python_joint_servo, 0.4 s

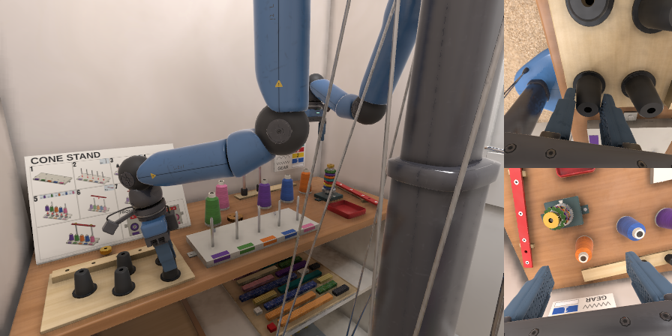R joints 12 14 99 0 -113 -12, 502 -307 257, 0 0 -100, 0 100 0, 94. L joints 47 -10 88 6 -89 -152, 260 372 52, -5 -20 -98, 97 -25 0, 34. Torso joints 831. Base. Camera -324 498 424, 82 -51 -25, -52 -85 0
right.servo_j([0.213, 0.247, 1.719, 0.000, -1.966, -0.213])
right.gripper.move(0.094)
left.servo_j([0.813, -0.173, 1.539, 0.104, -1.551, -2.653])
left.gripper.move(0.034)
torso.move(0.831)
base.move(0.000, 0.000, 0.000)

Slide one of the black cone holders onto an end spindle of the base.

left.servo_j([0.811, -0.179, 1.570, 0.105, -1.575, -2.644])
left.gripper.move(0.001)
